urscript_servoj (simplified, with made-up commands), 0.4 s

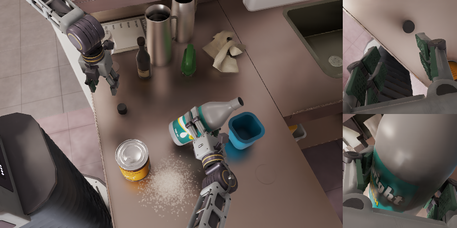R joints 94 52 -121 89 29 38 -83, 670 -125 144, 35 93 -13, 65 -34 -68, 76. L joints 125 44 -119 122 109 -75 119, 447 127 178, 1 0 -100, 76 -64 0, 60. Torso joints 374. Camera 364 -458 930, 25 43 -86, 87 -50 0
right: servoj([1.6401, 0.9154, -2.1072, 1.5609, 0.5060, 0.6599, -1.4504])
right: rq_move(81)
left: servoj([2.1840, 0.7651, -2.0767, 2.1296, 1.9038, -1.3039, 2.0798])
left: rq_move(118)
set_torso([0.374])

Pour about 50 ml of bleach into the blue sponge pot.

right: servoj([1.6358, 0.8889, -2.1381, 1.5204, 0.5627, 0.7381, -1.2058])
right: rq_move(103)
left: servoj([2.1835, 0.7638, -2.0770, 2.1284, 1.9045, -1.3052, 2.0797])
